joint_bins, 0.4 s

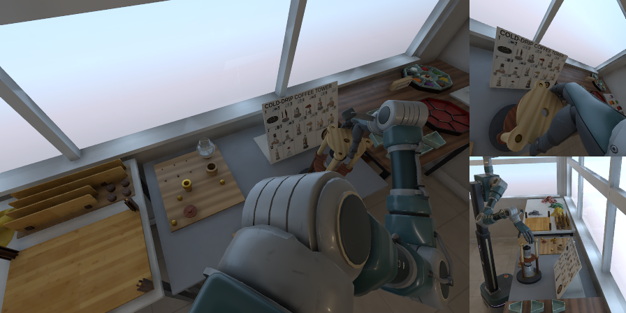R joints -46 16 93 106 49 -78 3, -27 -652 325, 1 4 -100, 32 -95 -3, 96, tips 15 -16 121, 21 113 121, 4 109 124, -12 105 122, -28 101 104. Torso joints 851. Base. Head -61 53. Camera 83 -71 844, 29 -53 -80, -88 -48 0

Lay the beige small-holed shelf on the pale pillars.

130 126 125 126 126 132 126 255 128 128 128 128 128 128 128 128 128 128 128 128 128 128 128 128 128 128 128 128 128
